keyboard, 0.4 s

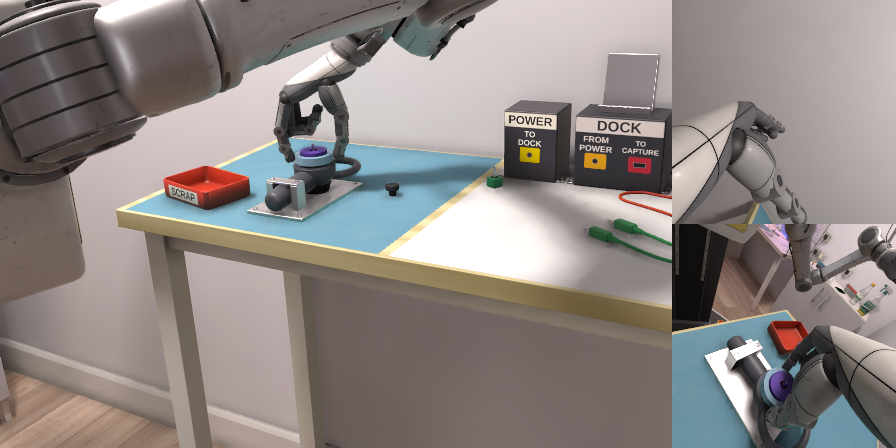R -55 319 1137, 0 100 0, -99 0 11, 36, tips 13 14 134, 17 85 136, 7 47 80, -11 43 71. L -459 78 1394, 99 -4 10, 9 -17 -98, 104, tips 9 10 133, 25 -112 135, 6 -113 135, -11 -113 131. Base. Camera 1185, -2 36 93, 100 7 0

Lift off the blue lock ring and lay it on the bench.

R> a1 f1 w1 q25 x16 thumb -1 4 0 index 0 -5 -1
